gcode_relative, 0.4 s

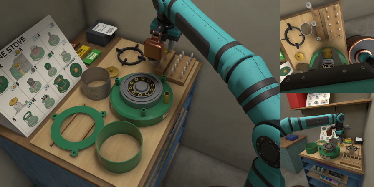R 423 -539 205, -3 -12 -99, -97 26 0, 29. Camera 366 248 827, 13 -64 -75, -98 -20 0

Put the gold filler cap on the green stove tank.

G91 G1 X-21.3 Y101.1 Z-20.2 A-0.2 B0.2 C24.9 S24.3
